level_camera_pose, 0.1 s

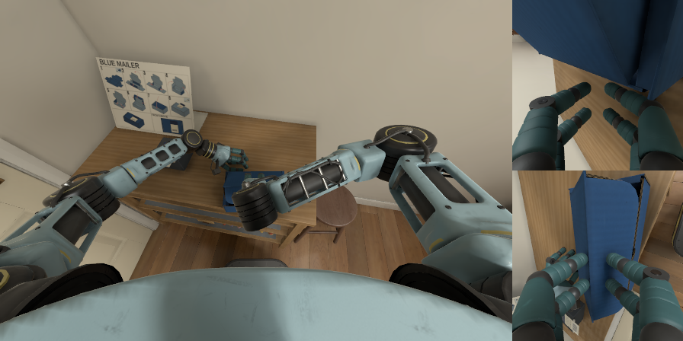R -4 477 226, -1 84 54, 1 54 -84, 21, tips 19 -19 131, 19 18 131, -19 18 131, -19 -19 131. L -54 581 391, 77 64 1, -64 77 -1, 15, tips 19 15 131, 19 -16 131, -19 -16 131, -19 15 131. Base. Head 0 58. Camera 1426, 0 85 53, 100 0 0
R499619307499584554501554416021t500500500i500500500m500500500r500500500 L486645348577564501436577499015t500500500i500500500m500500500r500500500 B500500500 E500500

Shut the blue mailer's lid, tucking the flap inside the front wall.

R499619307499584554501554416024t500498500i500503500m500503500r500498500 L487646347577564501436577499015
